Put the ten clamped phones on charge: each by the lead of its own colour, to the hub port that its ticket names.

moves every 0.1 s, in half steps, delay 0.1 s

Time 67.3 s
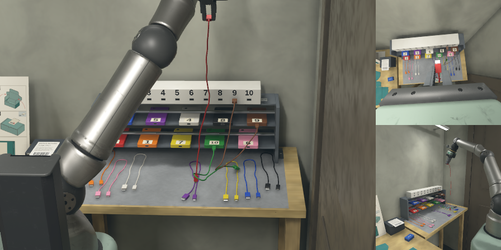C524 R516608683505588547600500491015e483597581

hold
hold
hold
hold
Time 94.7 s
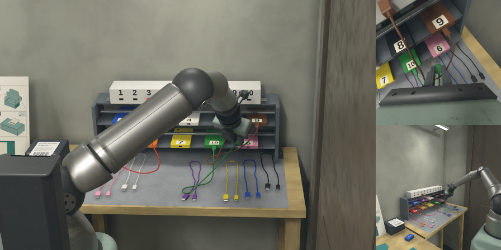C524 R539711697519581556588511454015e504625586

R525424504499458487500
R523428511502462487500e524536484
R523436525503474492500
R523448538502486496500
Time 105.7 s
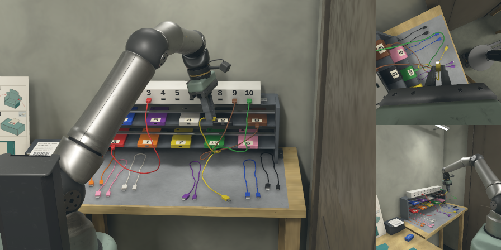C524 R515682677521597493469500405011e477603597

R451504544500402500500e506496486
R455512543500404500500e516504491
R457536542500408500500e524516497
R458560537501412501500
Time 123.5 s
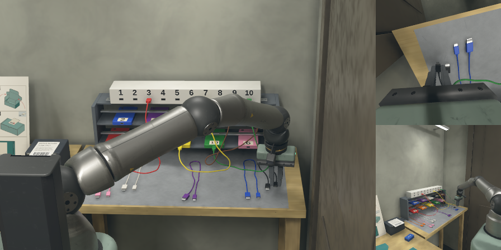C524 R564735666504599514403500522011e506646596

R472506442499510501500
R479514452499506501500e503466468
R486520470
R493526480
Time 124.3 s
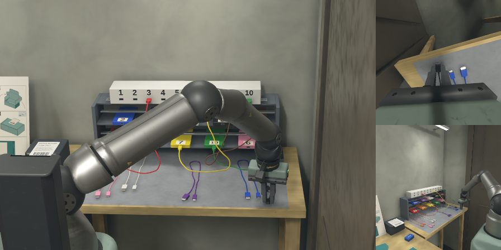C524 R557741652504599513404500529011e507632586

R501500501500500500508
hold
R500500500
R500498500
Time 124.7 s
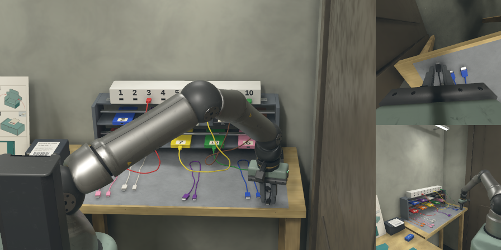C524 R558741652504599513404500529019e507633586

R500490500
R500480500494498503500
R500474500475498509500
R500472500457500512500
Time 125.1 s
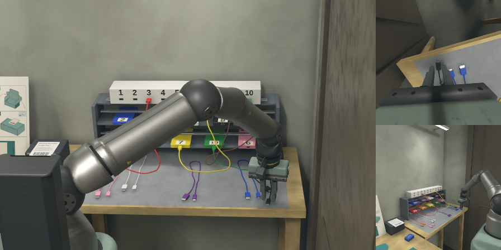C524 R558738652503600509404500529019e507632587

R500480503451500514500
R499488501455500513500
R499496499473502508500
hold
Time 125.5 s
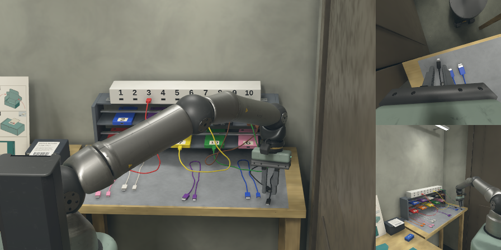C524 R558734652493597477404500529019e503647602

hold
hold
hold
hold
R499518501520500498500
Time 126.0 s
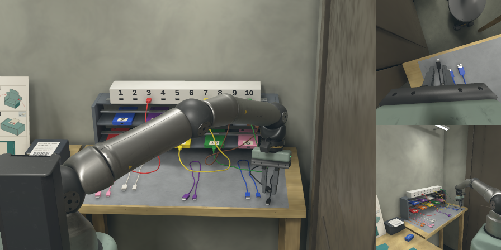C524 R558734652492597475404500529019e502651604

R500532503538502498500e529438434
R501528499528502499500
R499524501
R497516505503500500500
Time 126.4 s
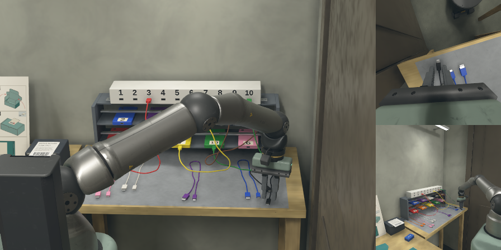C524 R558739652493599493405496530019e506643595

R501504499503500500481
R501500499500500500500
hold
hold
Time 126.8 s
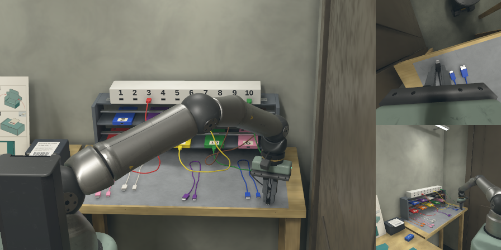C524 R558741652493600494405495530011e506644595

R501498499
R500490500
R500476500
R500454500
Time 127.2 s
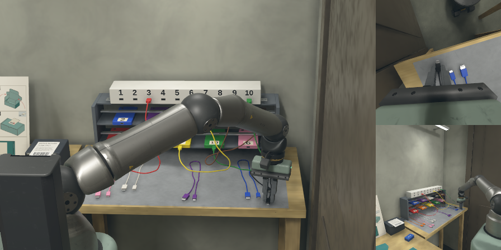C524 R557740652493600494405495530011e506644595

R499432501500496500500
R494412505500484500500
R489400512499470501500e485456495
R482394522496450501500e482462500
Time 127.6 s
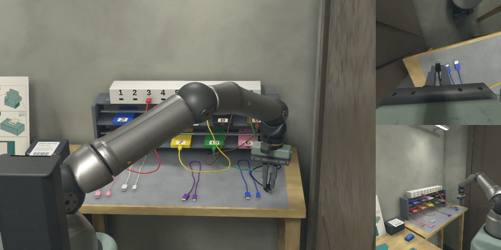C524 R557726653494600493403496524011e504635594

R477390529496434498500
R473388533496426498500
R473388533496422498500
R474400534496418498500
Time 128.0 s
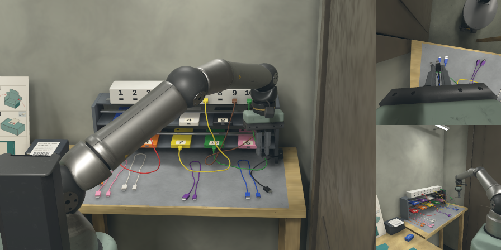C524 R552702659499599489403496478011e498625595

R473414535495416497500
R471444537496412496500e480476502
R468472539499406496500e488476492
R468490539499402496500e489476488
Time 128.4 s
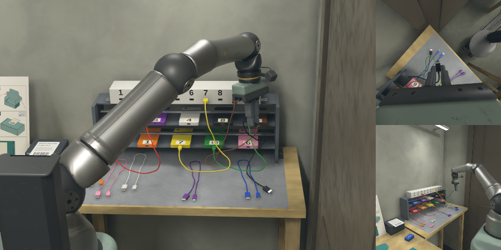C524 R546683667509599488436497423011e492619597

R465496542500402494500e491476487
R465502542500402494500e498482483
R468502542503400495500e504488480
R469508541504400496500e511496479
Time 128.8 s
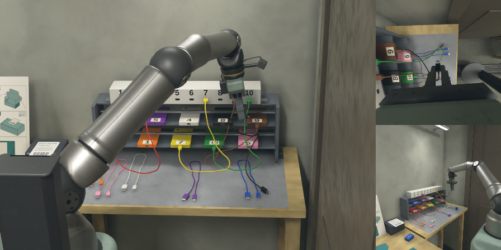C524 R538682676519598499506498400011e491614594

R467516541504400496500e518506481
R467526541504402496500e526516484
R467532541506402497500e532530490
R469534544504408499500e531544502
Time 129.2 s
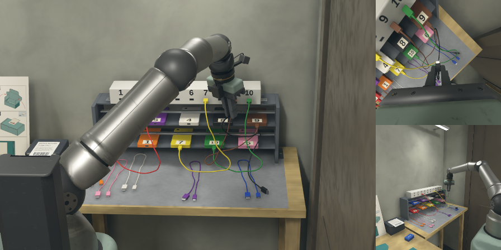C524 R531685685516597516573499432011e494615590

R475540544504420499500
R483552550503444500500
R493560555503468500500
R500556554501486499500
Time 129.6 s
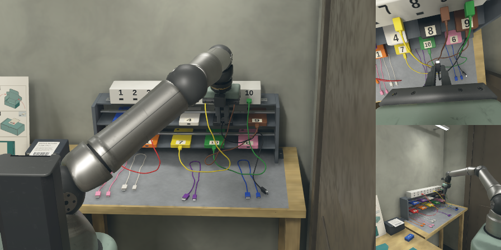C524 R526694695504597525599500484011e500626594

R504546550
R503530543
R502520536
R503510524
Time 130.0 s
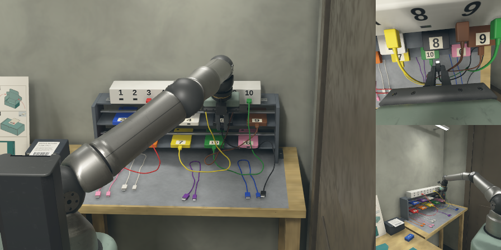C524 R526705706502597526600500491011e497638605

R502506517
hold
hold
hold
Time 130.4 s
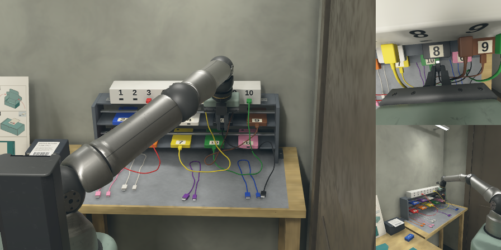C524 R527706710503597526600500490011e494642610

R500500503499500501500
R500502506
R500502508
R501500510
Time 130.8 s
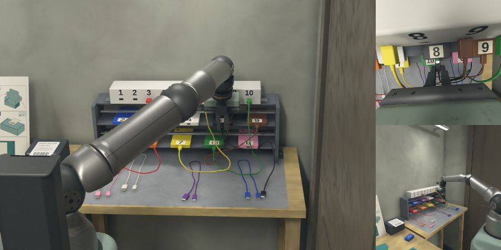C524 R527707711502597525600500490011e494643611

R501500510
R501500513
R502500520
R503500524
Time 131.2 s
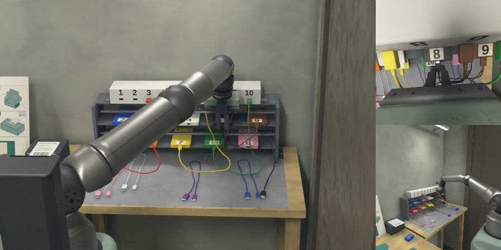C524 R527706712502597525600500490011e492646614

R503502527
R504502529
R502502523
R503502521
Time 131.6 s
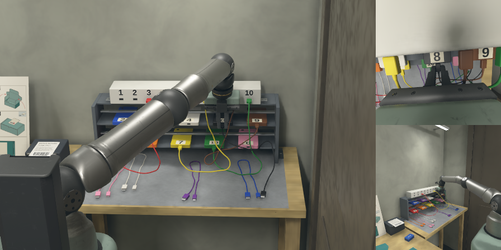C524 R527706713501597522600501490011e487650619

R502502514
R502502509
R501502507
hold
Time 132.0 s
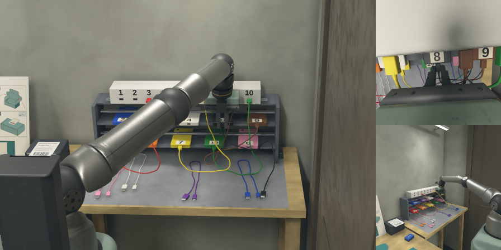C524 R527706713502597523600500490011e489648617

hold
R500502503
R500502500503500500510
R500502500503500500508
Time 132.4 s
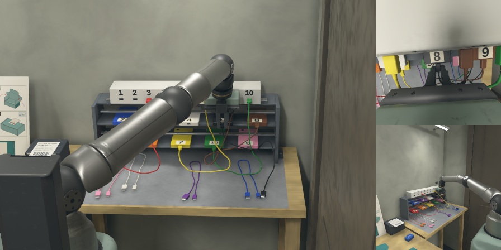C524 R527706713502597524600500490011e490647616

R500500500
R502490496
R499480490
R497470476e521468470
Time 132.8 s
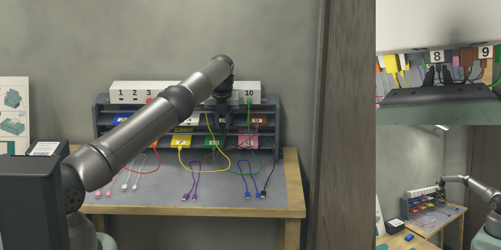C524 R527706713502597526600500490019e491645614

R496464460e530452449
R498466440500502500500e535438431
R496474426499510501500e533434422
R500486428499530501500
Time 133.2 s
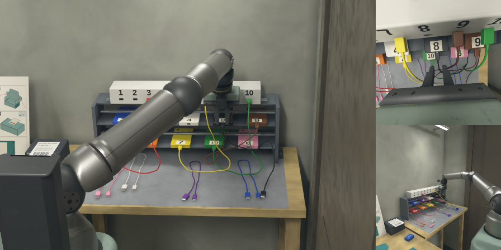C524 R526699704503597526599500490019e497635603

R506496441496552501500
R512504454494574503500
R518508463496590504500e477468502
R520508466496596504500e478480512
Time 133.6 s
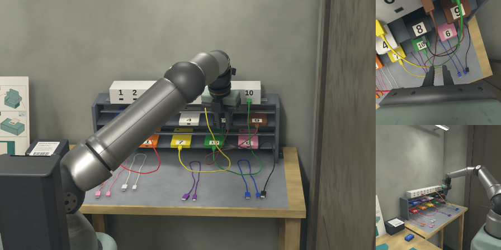C524 R527697691511597521588500453019e497622593

R520508466496598504500e478486517
R520510466497598505500e480494520
R520512466497598505500e485502519
R523516469500598506500e492510521
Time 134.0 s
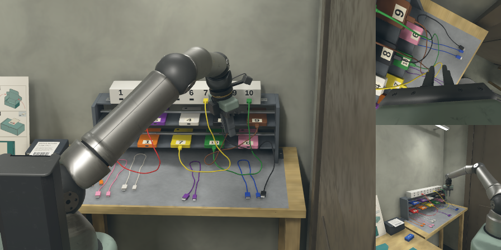C524 R532699683518598507533500406019e493619596

R526522472501598504500e499518520
R528528472501598504500e505526517
R528530472503598506500
R528532472503598506500
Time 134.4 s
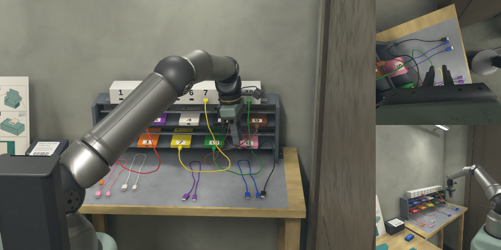C524 R537704676514599494460500409019e492622600

R531532472504598504500
R534540472504596502500
R537548475504592502500e521538500
R544564480506582500500e528552499
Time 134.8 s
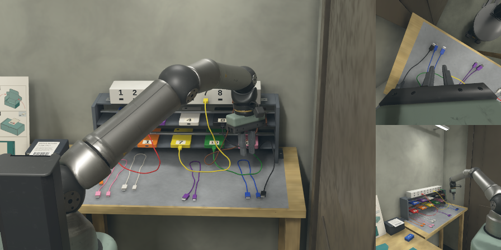C524 R544712670504599490408500461019e495629603

R549578483504572499500
R540578488503554500500
R529568493501536499500
R517546495501518499500
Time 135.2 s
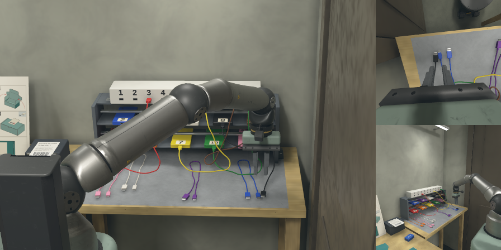C524 R554727666498600492401500514019e500642603

R506526500501506499500
R500510500
hold
hold
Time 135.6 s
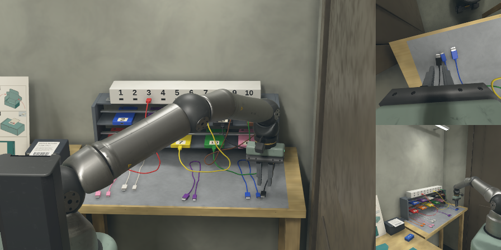C524 R556735666498600493403500523019e501647604

hold
R502508509500500500493
R502518517
R501526516
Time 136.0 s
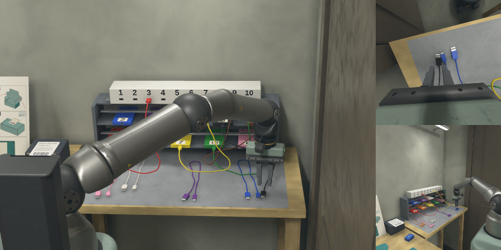C524 R556735666499600493403500523013e501648605

R501524510
R500522506
R500516503
R500510500
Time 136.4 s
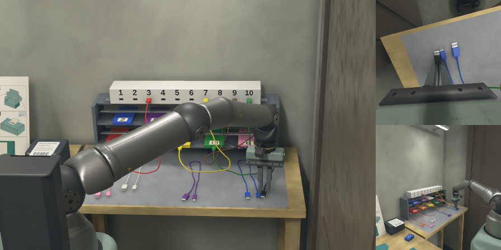C524 R556740669499600493403500523012e500655607

hold
hold
R500500500500500500488
hold
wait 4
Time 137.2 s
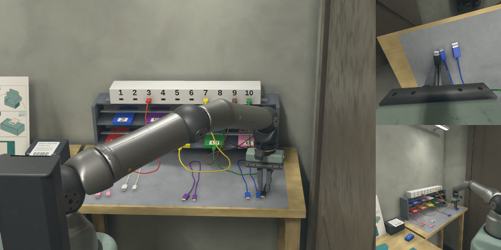C524 R556742669499600493403500523012e500656608

hold
hold
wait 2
R493486498
R485474495500504500500
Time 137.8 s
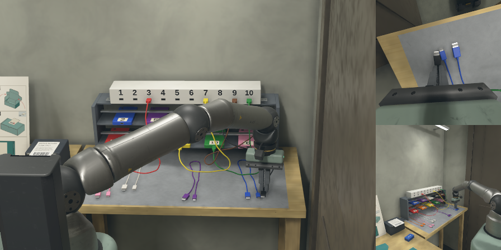C524 R556742669499600493403500523004e500656608

R468466491500520500500
R454470488500536500500
R455482486499540501500
R462496488500538503500e465454521
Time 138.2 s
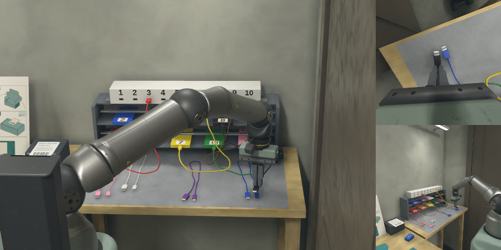C524 R550735667498600493407501537004e499642605

R468502491499538501500e438460548
R471496494499540499500e425468557
R471498491500540500500e423480558
R465506488500544500500e412492563
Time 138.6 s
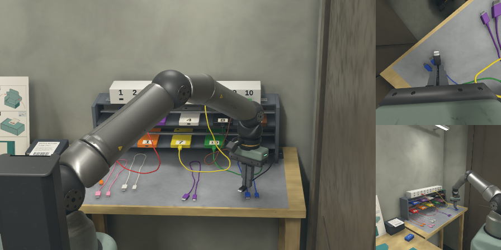C524 R542735665495600494422500563004e487633613

R457512488499548499500e401508570
R464516490499534499500e424516553
R478522493500514500500e463514525
R489526494
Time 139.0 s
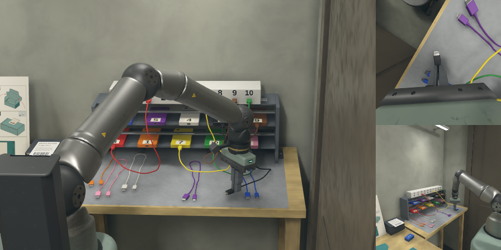C524 R533737663494600495445501584004e469634626

R492520497
R493512498
R497504500501500499510
R500500500501500499509
